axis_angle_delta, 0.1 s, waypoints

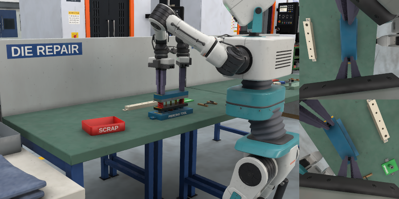R 449 -5 132, 0 0 -100, 72 -70 0, 12. L 467 143 132, 0 0 -100, -100 -1 0, 12. Base. Camera -593 1431 448, 65 -73 -21, -75 -66 1

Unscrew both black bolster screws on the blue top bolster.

right position: 0.0 0.0 -0.1; rotation: -0.02 -0.02 1.00 14.9; gripper: 2.2
left position: 0.1 0.0 0.0; rotation: 0.02 -0.02 1.00 15.1; gripper: 2.2
base: 0.0 0.0 0.0
